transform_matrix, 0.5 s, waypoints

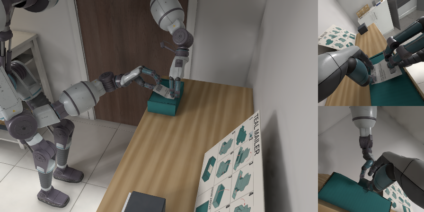R 658 133 904, 93 -1 -38, 38 -1 93, 20, tips 20 36 154, 30 77 154, 6 77 154. L 755 119 886, 1 0 -100, -13 99 0, 24, tips 22 -36 154, 30 -81 155, 6 -80 154. Base. Camera 938 -922 1593, -19 77 -60, 97 25 2
right matrix: 0.014 0.379 0.925 0.658 1.000 -0.010 -0.011 0.133 0.005 0.925 -0.379 0.904; gripper: 0.020; thumb: 0.020 0.036 0.154; index: 0.030 0.077 0.154; middle: 0.006 0.077 0.154
left matrix: -0.991 -0.132 0.007 0.755 -0.132 0.991 -0.001 0.119 -0.007 -0.002 -1.000 0.886; gripper: 0.024; thumb: 0.022 -0.036 0.154; index: 0.030 -0.081 0.155; middle: 0.006 -0.080 0.154
base: 0.000 0.000 0.000

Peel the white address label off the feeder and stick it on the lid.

right matrix: 0.014 0.379 0.925 0.584 1.000 -0.010 -0.011 0.101 0.006 0.925 -0.379 0.932; gripper: 0.038; thumb: 0.021 0.026 0.152; index: 0.030 0.089 0.154; middle: 0.006 0.089 0.154
left matrix: -0.991 -0.130 0.009 0.754 -0.130 0.991 -0.001 0.120 -0.009 -0.003 -1.000 0.884; gripper: 0.025; thumb: 0.020 -0.035 0.153; index: 0.030 -0.081 0.154; middle: 0.006 -0.081 0.154
